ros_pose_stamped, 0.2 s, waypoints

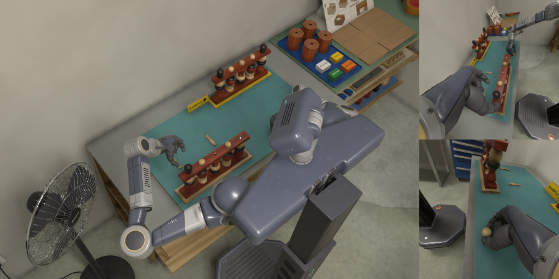R 375 -374 34, -37 18 -91, 43 90 0, 13, tips 15 27 125, 15 66 126, 6 43 74, -10 40 66, -22 39 60. L 405 177 355, -33 -24 -91, -57 82 -1, 35, tips 15 -13 124, 15 -82 125, 6 -43 74, -10 -40 66, -21 -39 60. Base. Camera -302 617 1650, 44 -36 -82, -63 -78 1
right_pose: {position: {x: 0.3748, y: -0.3736, z: 0.0343}, orientation: {x: -0.214, y: -0.954, z: -0.047, w: 0.205}}
right_gripper: {position: 0.0126}
right_thumb: {thumb_x: 0.0152, thumb_y: 0.0270, thumb_z: 0.1247}
right_index: {index_x: 0.0154, index_y: 0.0660, index_z: 0.1258}
right_middle: {middle_x: 0.0061, middle_y: 0.0433, middle_z: 0.0737}
right_ring: {ring_x: -0.0097, ring_y: 0.0397, ring_z: 0.0663}
right_little: {little_x: -0.0215, little_y: 0.0394, little_z: 0.0600}
left_pose: {position: {x: 0.4046, y: 0.1766, z: 0.3546}, orientation: {x: 0.294, y: -0.933, z: 0.066, w: 0.198}}
left_gripper: {position: 0.0348}
left_thumb: {thumb_x: 0.0148, thumb_y: -0.0126, thumb_z: 0.1241}
left_index: {index_x: 0.0147, index_y: -0.0815, index_z: 0.1254}
left_middle: {middle_x: 0.0064, middle_y: -0.0433, middle_z: 0.0743}
left_ring: {ring_x: -0.0096, ring_y: -0.0404, ring_z: 0.0662}
left_little: {little_x: -0.0210, little_y: -0.0395, little_z: 0.0599}
base: {forward: 0.0000, left: 0.0000, turn_left: 0.000}

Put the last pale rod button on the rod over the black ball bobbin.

right_pose: {position: {x: 0.3748, y: -0.3742, z: 0.0307}, orientation: {x: -0.214, y: -0.954, z: -0.047, w: 0.204}}
right_gripper: {position: 0.0000}
right_thumb: {thumb_x: 0.0152, thumb_y: 0.0290, thumb_z: 0.1247}
right_index: {index_x: 0.0154, index_y: 0.0605, index_z: 0.1250}
right_middle: {middle_x: 0.0060, middle_y: 0.0433, middle_z: 0.0734}
right_ring: {ring_x: -0.0097, ring_y: 0.0397, ring_z: 0.0664}
right_little: {little_x: -0.0214, little_y: 0.0394, little_z: 0.0600}
left_pose: {position: {x: 0.4044, y: 0.1767, z: 0.3546}, orientation: {x: 0.294, y: -0.933, z: 0.066, w: 0.198}}
left_gripper: {position: 0.0349}
left_thumb: {thumb_x: 0.0149, thumb_y: -0.0118, thumb_z: 0.1242}
left_index: {index_x: 0.0147, index_y: -0.0817, index_z: 0.1254}
left_middle: {middle_x: 0.0065, middle_y: -0.0433, middle_z: 0.0744}
left_ring: {ring_x: -0.0096, ring_y: -0.0404, ring_z: 0.0659}
left_little: {little_x: -0.0208, little_y: -0.0395, little_z: 0.0600}
